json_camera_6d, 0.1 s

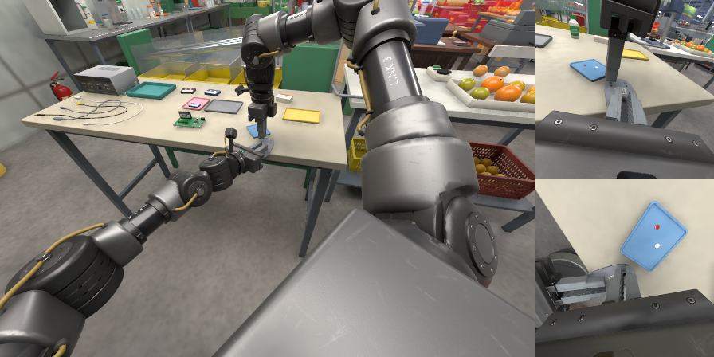R -19 -154 684, -1 71 70, 35 -66 67, 6. L -19 -106 651, 53 -45 72, 84 39 -38, 12. Camera 404, 0 -70 -71
{"right": {"position": [-0.019, -0.154, 0.684], "rotation": [-0.938, -0.247, 0.243, 0.347, -0.659, 0.668], "gripper": 0.006}, "left": {"position": [-0.019, -0.106, 0.651], "rotation": [0.106, -0.803, -0.586, 0.839, 0.389, -0.381], "gripper": 0.012}}

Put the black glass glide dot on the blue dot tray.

{"right": {"position": [-0.023, -0.162, 0.687], "rotation": [-0.938, -0.247, 0.242, 0.346, -0.658, 0.668], "gripper": 0.007}, "left": {"position": [-0.020, -0.104, 0.653], "rotation": [0.110, -0.808, -0.579, 0.839, 0.388, -0.381], "gripper": 0.012}}
